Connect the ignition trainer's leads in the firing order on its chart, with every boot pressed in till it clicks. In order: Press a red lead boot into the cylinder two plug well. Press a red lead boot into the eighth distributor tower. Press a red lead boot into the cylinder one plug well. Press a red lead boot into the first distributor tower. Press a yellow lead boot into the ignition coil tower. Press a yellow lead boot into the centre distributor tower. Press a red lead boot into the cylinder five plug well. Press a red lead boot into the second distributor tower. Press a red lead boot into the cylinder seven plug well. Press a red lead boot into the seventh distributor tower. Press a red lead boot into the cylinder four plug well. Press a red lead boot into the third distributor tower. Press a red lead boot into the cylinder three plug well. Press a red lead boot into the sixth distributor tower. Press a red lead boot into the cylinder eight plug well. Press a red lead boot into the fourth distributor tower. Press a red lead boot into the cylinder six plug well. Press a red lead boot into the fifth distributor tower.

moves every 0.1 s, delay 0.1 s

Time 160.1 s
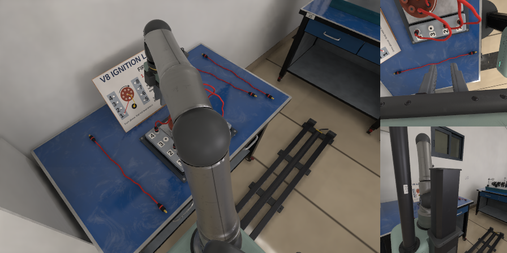C555 R476651377493598484565492424024e507583300

R499515472493483505504
R499516473493484505500
R499518474493484505504
R499520474492483505500
R499521475492483504504
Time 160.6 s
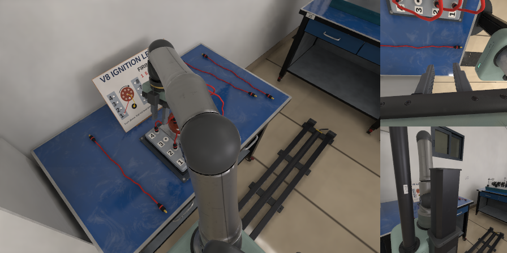C555 R476659362490595469586493450032e510581297

R499522476492483503500
R499523476492483503504
R498524477492483503500
R498525477492483502504
R498526477492483501500
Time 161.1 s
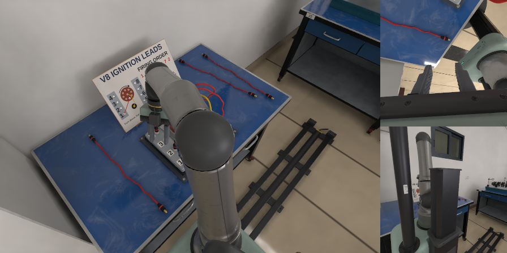C555 R475672348496588453598494481040e507582299

R498527479491483501504
R497527479491483501500
R497528479492483500504
R497529480492483500500
R498530481492483499504
